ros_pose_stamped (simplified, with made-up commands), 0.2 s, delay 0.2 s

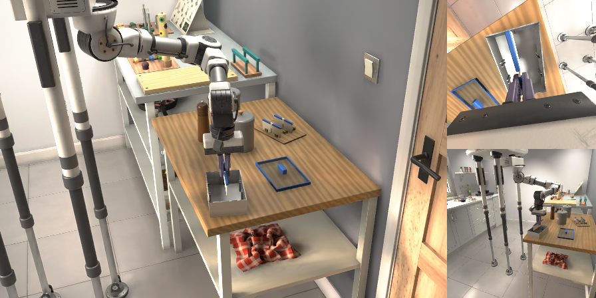R 563 -225 95, 0 0 -100, -100 5 0, 6. Base. Camera 416 -1481 864, 10 87 -48, 99 -14 -4
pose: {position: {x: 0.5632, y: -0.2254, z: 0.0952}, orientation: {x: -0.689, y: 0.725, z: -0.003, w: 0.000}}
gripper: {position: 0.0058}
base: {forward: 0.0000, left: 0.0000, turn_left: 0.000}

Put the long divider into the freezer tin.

pose: {position: {x: 0.5636, y: -0.2265, z: 0.0753}, orientation: {x: -0.691, y: 0.723, z: -0.003, w: 0.000}}
gripper: {position: 0.0000}
base: {forward: -0.0001, left: 0.0000, turn_left: 0.000}
